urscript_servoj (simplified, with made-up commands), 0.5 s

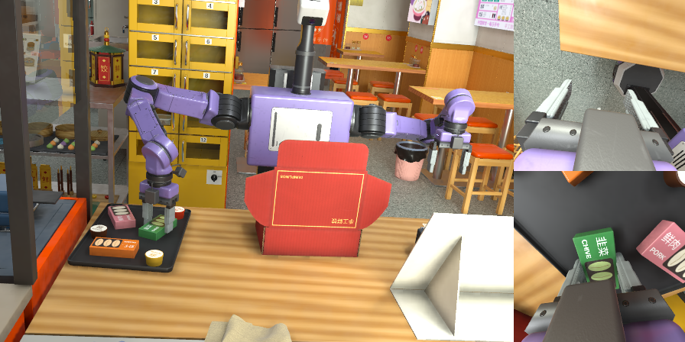R joints 134 69 33 102 -53 -87 72, 478 -412 24, 0 0 -100, -40 -92 0, 55. L joints 115 121 96 135 -5 -164 90, 247 460 164, 0 1 -100, 0 -100 -1, 94. Torso joints 623. Base. Camera 1809 -247 650, -94 7 -32, 4 100 8
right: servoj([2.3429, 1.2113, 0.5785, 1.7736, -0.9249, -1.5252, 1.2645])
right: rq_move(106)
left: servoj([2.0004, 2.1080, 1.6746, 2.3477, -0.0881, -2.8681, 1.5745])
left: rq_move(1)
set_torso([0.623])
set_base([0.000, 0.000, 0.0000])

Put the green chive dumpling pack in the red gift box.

right: servoj([2.4442, 1.2137, 0.5732, 1.7781, -0.8428, -1.6387, 1.3027])
right: rq_move(125)
left: servoj([2.0008, 2.1097, 1.6747, 2.3477, -0.0878, -2.8688, 1.5734])
set_base([0.000, 0.000, -0.0001])
